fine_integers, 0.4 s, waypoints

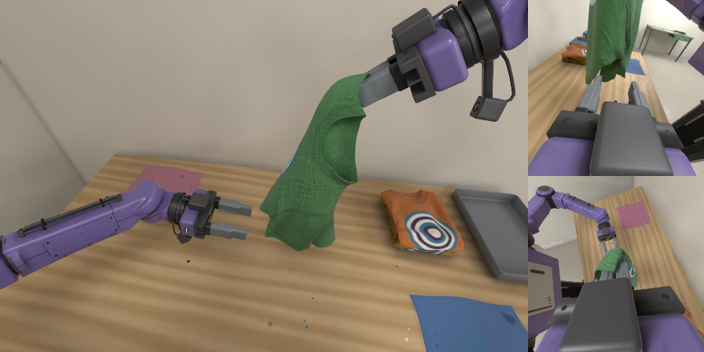R 464 -56 518, 11 76 -64, 99 -15 0, 7. L 443 99 235, -1 -99 -14, -100 1 0, 50. Base. Head 8 44. Camera 132 11 682, 71 10 -69, 14 -99 0
46426,-5611,51801,-18430,-15920,-8616,684,44333,9905,23524,13087,-13160,11297,5015,0,0,0,1382,7673

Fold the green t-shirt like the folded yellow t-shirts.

46429,-5616,51812,-18425,-15920,-8620,707,43594,12012,25114,13061,-13179,11281,5015,0,0,0,1382,7673
